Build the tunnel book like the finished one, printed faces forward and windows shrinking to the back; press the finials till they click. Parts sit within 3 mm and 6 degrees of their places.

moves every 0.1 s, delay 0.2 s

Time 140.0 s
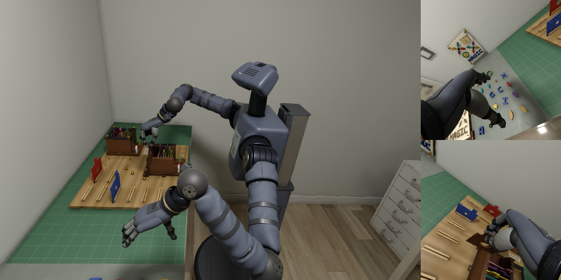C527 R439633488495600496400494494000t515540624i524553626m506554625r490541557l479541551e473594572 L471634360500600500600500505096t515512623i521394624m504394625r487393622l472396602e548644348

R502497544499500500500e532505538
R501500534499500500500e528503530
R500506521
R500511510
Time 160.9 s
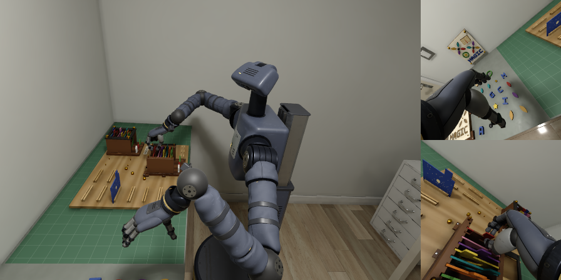C527 R436660521491600498400491498013t515533624i523561625m506561625r490541561l478540555e493610599 L471634361500600500600500505096t515512623i521394624m504394625r487393622l472396602e548643348

Rt500499501r500500502
Rr500500502
Rr500500502l500500502
R500499500r500500502
R500491500
R500482499r500499501
R498475495
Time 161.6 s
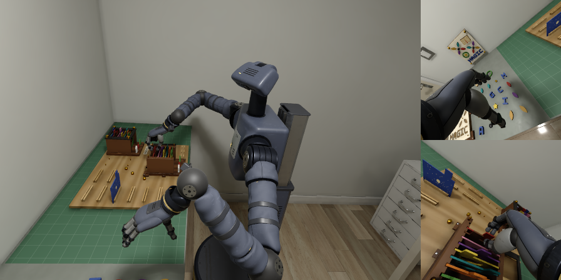C527 R436660521491600498400491498015t515532625i523562626m506562625r490541565l478540559e493610599 L471634361500600500600500505096t515512623i521394624m504394625r487393622l472396602e548643348

R494473490l501499500
R488480481500499499500
R483490473e475491475
R479499466501500499500
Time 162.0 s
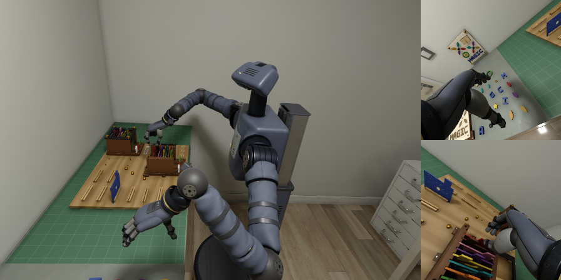C527 R435650519491600498400491498015t515532625i523562626m506562625r490540566l478539559e491606597 L471634361500600500600500505096t515512623i521394624m504394625r487393622l472396602e548643348

R476504461501500499500
R474507458500499499500
R474506458
R475506459500499500500e477499457
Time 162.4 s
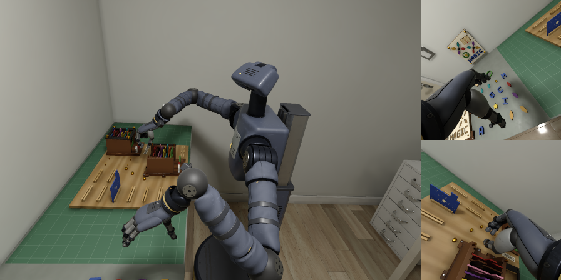C527 R426648505493600499400493497015t515532625i523562626m506562625r490540566l479539559e479604584 L471634361500600500600500506096t515512623i521394624m504394625r487393622l472396602e548643348

R475507459
R474506458500500500500
R475506459500500499500
R478506464500499499500
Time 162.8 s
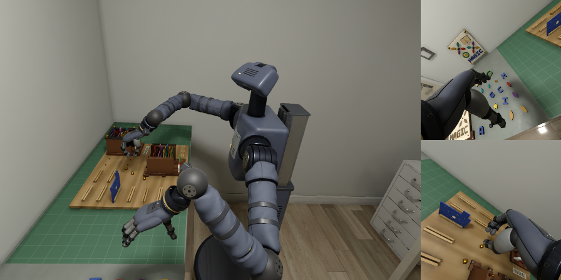C527 R415651486494600499400494495015t515532625i523562626m506562625r490540566l479539559e468605565 L471634361500600500600500506096t515512623i521394624m504394625r487393622l472396602e548644348

R482507472
R489509483
R495511493
R498508498
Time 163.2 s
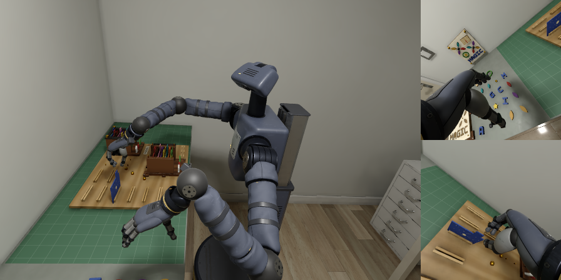C527 R405654470496600500400496495015t515532625i523562626m506562625r490540566l479539559e464607547 L471634360500600500600500506096t515512623i521394624m504394625r487393622l472396602e548643348

hold
hold
R501500501
hold
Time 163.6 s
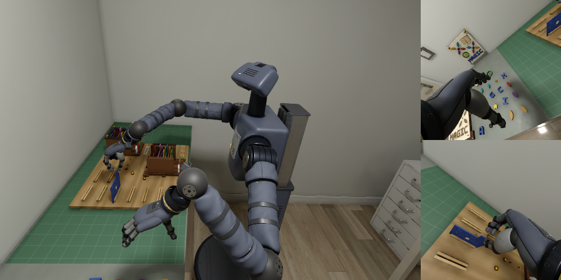C527 R404657468496600500400496495015t515532625i523562626m506562625r490540566l479539559e463609544 L471634361500600500600500505096t515512623i521394624m504394625r487393622l472396602e548643348

hold
hold
R500507500t500504499i500498499
R501513500t501509498i500495499m500497499r500501499l500501499e500503500
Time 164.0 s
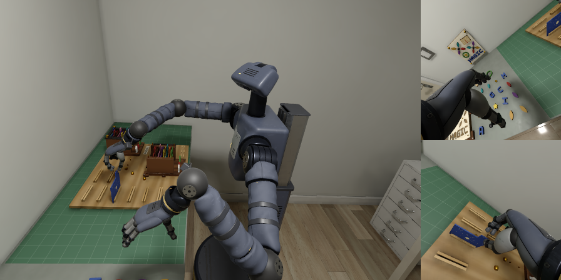C527 R404657468496600500400496495015t515532625i523562626m506562625r490540566l479539559e463609544 L471634361500600500600500506096t515512623i521394624m504394625r487393622l472396602e548643348

R501514500501499500500t500504499i500498500m500499500r500501500l500501500
R500511501t501507498i500497499m500497499r500500498l500500498
R500508501500500500500t500501501i501496500m500497501r500500501l500500501
hold
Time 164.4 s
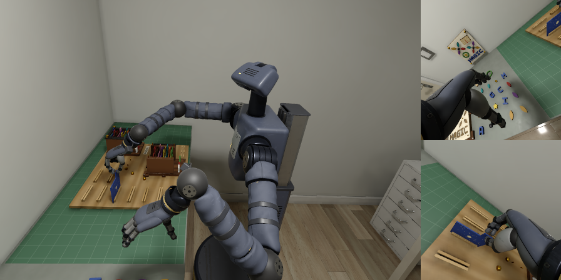C527 R404662468496600500400496494007t515537623i523559625m506560625r490541565l479540559e463610544 L471634361500600500600500506096t515512623i521394624m504394625r487393622l472396602e548643348

Rt499500502m500497501
Rt500503500i500496500m500495500
Rt500505500i499496500m500495500
Rt500501500i499501500m500495500
